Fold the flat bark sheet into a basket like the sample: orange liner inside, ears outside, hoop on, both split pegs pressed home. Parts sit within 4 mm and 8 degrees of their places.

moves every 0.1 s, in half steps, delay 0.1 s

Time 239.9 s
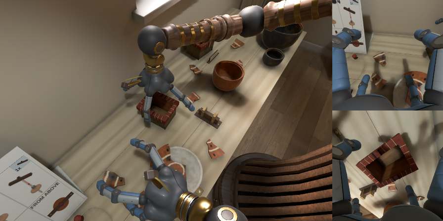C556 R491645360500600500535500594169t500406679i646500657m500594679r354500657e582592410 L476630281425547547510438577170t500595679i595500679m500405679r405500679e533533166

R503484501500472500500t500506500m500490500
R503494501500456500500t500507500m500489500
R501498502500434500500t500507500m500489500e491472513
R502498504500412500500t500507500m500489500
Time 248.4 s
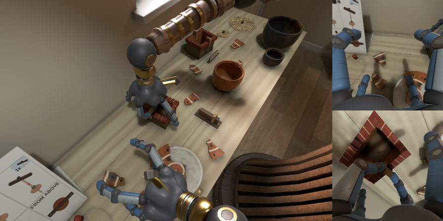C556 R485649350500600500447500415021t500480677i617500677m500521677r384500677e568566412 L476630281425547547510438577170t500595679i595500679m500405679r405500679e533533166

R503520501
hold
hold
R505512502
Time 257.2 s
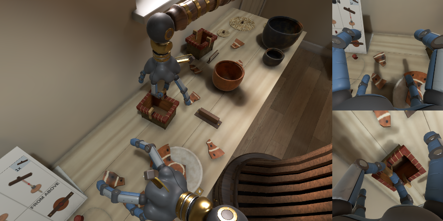C556 R497644371500600500447500415021t500479677i616500677m500520677r384500677e583564430 L476630281425547547510438577170t500595679i595500679m500405679r405500679e533533166

R503526501
R503522501
R503520501t500528481i499500501m500462473e496508493
R503524501t500527482m500461471e497506495
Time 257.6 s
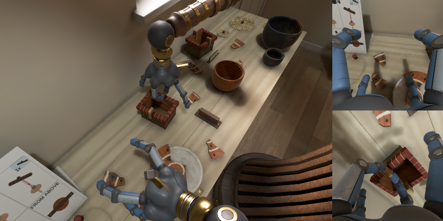C556 R497649371500600500447500415021t500480677i616500677m500520677r384500677e583567429 L476630281425547547510438577170t500595679i595500679m500405679r405500679e533533166

hold
hold
R504514500
R504506500
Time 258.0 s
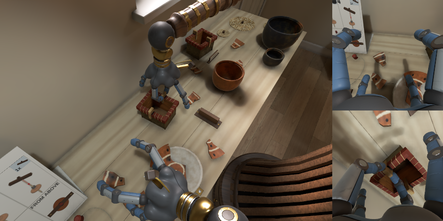C556 R497650371499600501447500415021t500479677i616500677m500520676r384500677e583566429 L476630281425547547510438577170t500595679i595500679m500405679r405500679e532533166

R504498500
R504490500
hold
R503492501
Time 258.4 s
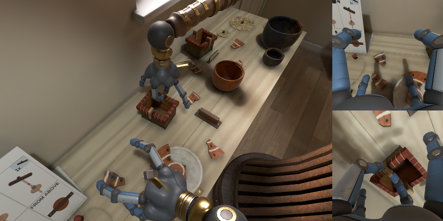C556 R497649371500600501447500415021t500479677i615500677m500520677r384500677e583566430 L476631281425547547510438577170t500595679i595500679m500405679r405500679e532533166

hold
R503496501
hold
R503498501t500521487m500469479
R503504501t500508496m500489494
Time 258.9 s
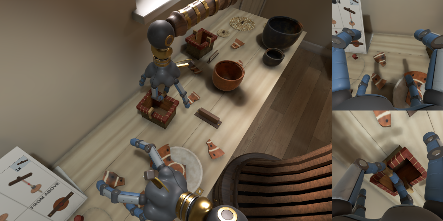C556 R497648371500600501447500415021t500479677i615500677m500520677r384500677e583566430 L476630281425547547510438577170t500595679i595500679m500405679r405500679e533533166

R503510501t500499500m500501500
R503508501t500499500m500501500
Rt500499499m500502500
Rt500498500m500502500
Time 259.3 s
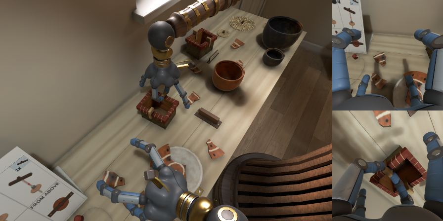C556 R497650371500600501447500415026t500477678i615500677m500522677r384500677e583566430 L476630281425547547510438577170t500595679i595500679m500405679r405500679e533533166

Rt500494500i506500497m500506500r494500497
Rt500492501i517500491m500508501r483500491
Rt500494501i521500487r480500488
Ri520500487r481500487
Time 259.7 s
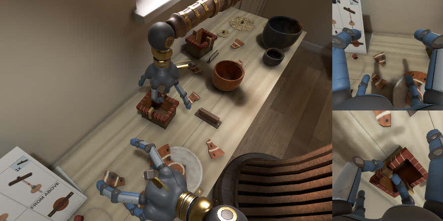C556 R497650371500600500447500415039t500470678i626500672m500528678r374500672e583567430 L476630281425547547510438577170t500595679i595500679m500405679r405500679e533533166

Ri514500490r486500489
R503496501t500497500i510500492m500504500r490500492
R503482501t500491500m500509500r493500495
R503464501t500487500m500514500
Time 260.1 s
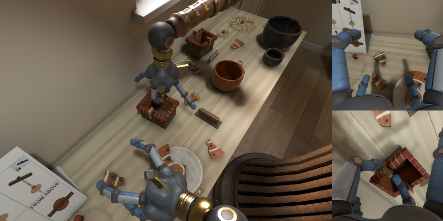C556 R497649371500600500447500415045t500467679i643500660m500532678r357500660e583567430 L476630281425547547510438577170t500595679i595500679m500405679r405500679e533533166

R502448499i504500496e493474504
R508440498m500507501e495470507
R534448492e508478516
R563462483e523490524
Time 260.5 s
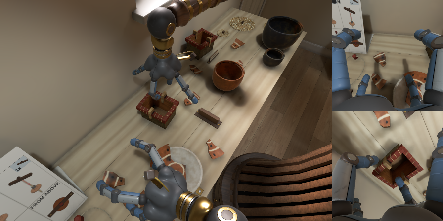C556 R499638370499600501447500415069t500455679i643500660m500544679r354500658e583561431 L476630281425547547510438577170t500595679i595500679m500405679r405500679e533533166

R574464479e528494526
R577464480e527496523
R573468482e523494520
R566472481
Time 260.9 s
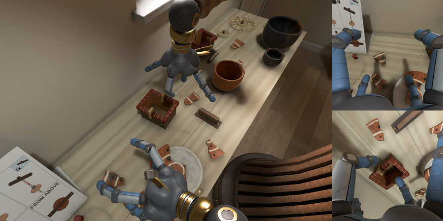C556 R514630366499600501447500415070t500455679i643500660m500545679r354500658e589559438 L476630281425547547510438577170t500595679i595500679m500405679r405500679e533533166

R551478486
R533486490
R518492496
hold
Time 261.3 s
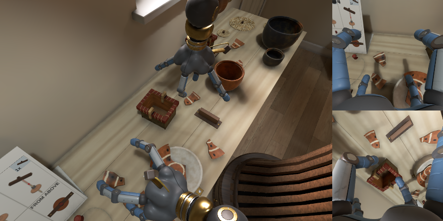C556 R524626363499600501447500415070t500455679i643500660m500545679r354500658e593559441 L476630281425547547510438577170t500595679i595500679m500405679r405500679e533533166

hold
hold
hold
hold
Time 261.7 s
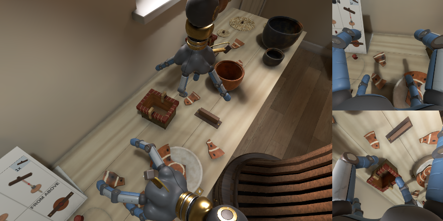C556 R524626363500600501447500415070t500455679i643500660m500545679r354500658e593558441 L476630281425547547510438577170t500595679i595500679m500405679r405500679e533533166

hold
hold
hold
hold
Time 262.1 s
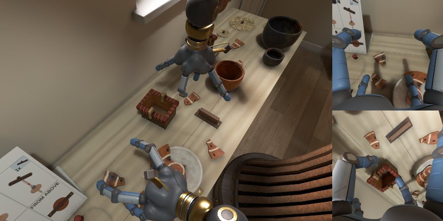C556 R524626363500600500447500415070t500455679i643500660m500545679r354500658e593559441 L476630281425547547510438577170t500595679i595500679m500405679r405500679e533533166

hold
hold
hold
hold
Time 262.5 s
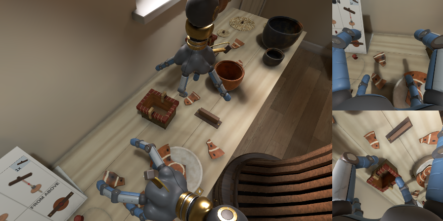C556 R524626363500600500447500415070t500455679i643500660m500545679r354500658e593559441 L476630281425547547510438577170t500595679i595500679m500405679r405500679e533533166

done
